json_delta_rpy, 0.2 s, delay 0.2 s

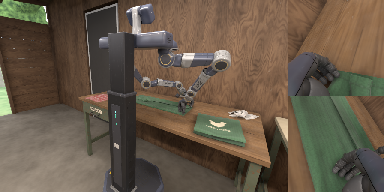R 341 -244 818, 1 1 -100, 71 70 1, 45, tips 14 17 124, 21 76 125, 4 77 125, -12 77 122, -28 79 109. L 532 -238 818, 1 -1 -100, -70 71 -2, 45, tips 15 -16 124, 21 -76 125, 4 -77 125, -12 -77 122, -28 -79 109. Base. Camera -723 -620 1243, 78 57 -26, 59 -80 2

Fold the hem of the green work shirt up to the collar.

{"right": {"position": {"x": 1.0, "y": 1.2, "z": -0.5}, "grip": 0.33, "thumb": {"thumb_x": 0.3, "thumb_y": 13.0, "thumb_z": -2.6}, "index": {"index_x": 0.0, "index_y": -6.2, "index_z": -1.0}, "middle": {"middle_x": 0.0, "middle_y": -2.0, "middle_z": -1.8}, "ring": {"ring_x": 0.0, "ring_y": -5.1, "ring_z": 0.0}, "little": {"little_x": -0.1, "little_y": -5.2, "little_z": 0.0}}, "left": {"position": {"x": -0.6, "y": 0.8, "z": -1.5}, "grip": 0.34, "thumb": {"thumb_x": 0.7, "thumb_y": -12.2, "thumb_z": -1.1}, "index": {"index_x": 0.0, "index_y": 5.6, "index_z": 0.1}, "middle": {"middle_x": 0.0, "middle_y": 2.2, "middle_z": -0.1}, "ring": {"ring_x": 0.0, "ring_y": 6.1, "ring_z": 0.0}, "little": {"little_x": -0.1, "little_y": 5.2, "little_z": 0.0}}}
